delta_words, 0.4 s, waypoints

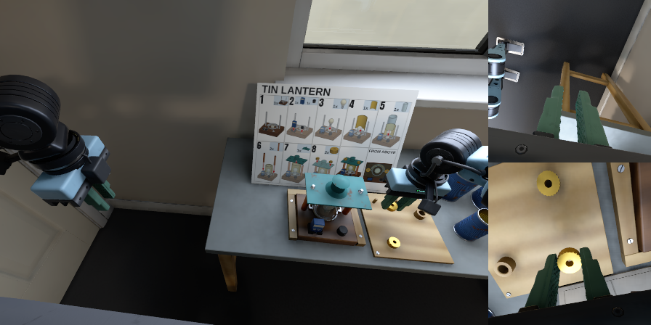R 390 515 287, 0 100 1, -99 0 15, 25. L -273 376 222, -1 100 0, 3 0 100, 17. Base. Head 6 50. Camera 582, 0 77 64, 100 0 0

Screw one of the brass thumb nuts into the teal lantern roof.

R left 84 up 120 away 8 ccw 7 close 10 L right 0 B500500500
